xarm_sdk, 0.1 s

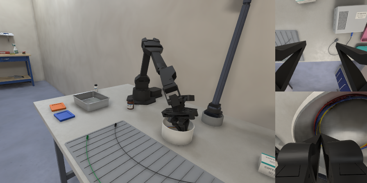R 253 -14 30, -19 33 -93, -5 -94 -33, 0. L 334 331 231, 5 5 -100, 5 100 5, 66. Camera 760 235 373, -65 -69 -30, -73 68 3
right.set_servo_cartesian([253.4, -14.0, 30.2, -160.7, 11.2, 0.7])
right.set_gripper_position(0)
left.set_servo_cartesian([333.5, 330.6, 230.7, 176.9, 2.9, 177.1])
left.set_gripper_position(850)

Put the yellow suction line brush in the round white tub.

right.set_servo_cartesian([254.0, -10.5, 23.5, -161.5, 3.2, -4.5])
left.set_servo_cartesian([333.6, 330.5, 230.5, 176.8, 2.8, 177.1])
